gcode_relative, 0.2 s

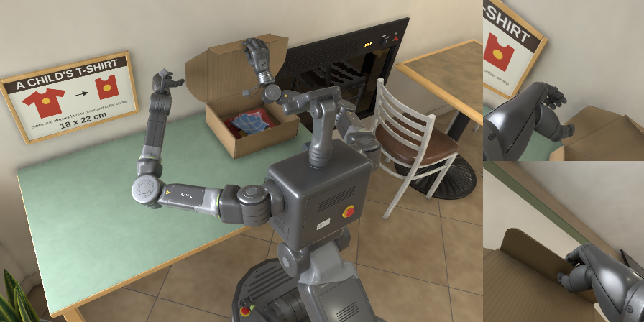R 681 -122 381, 99 -1 10, -10 0 100, 0, tips 16 43 122, 21 57 126, 4 57 125, -12 58 122, -28 63 109. L 692 182 312, 41 -87 -26, -91 -42 0, 46, tips 15 -16 124, 21 -78 126, 4 -78 125, -12 -78 121, -27 -81 110. Base. Camera -515 648 1157, 59 -39 -71, -51 -86 4

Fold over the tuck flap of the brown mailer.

T1 G91 G1 X0.2 Y0.2 Z-5.7 A-0.3 B-1.2 C0.0 S0.0
T1 M100 (thumb) -0.3 -1.5 -0.2
T1 M100 (index) 0.6 5.4 1.4
T1 M100 (middle) -0.2 2.4 0.2
T1 M100 (ring) -0.5 2.7 1.3
T2 G91 G1 X-0.4 Y-0.1 Z0.2
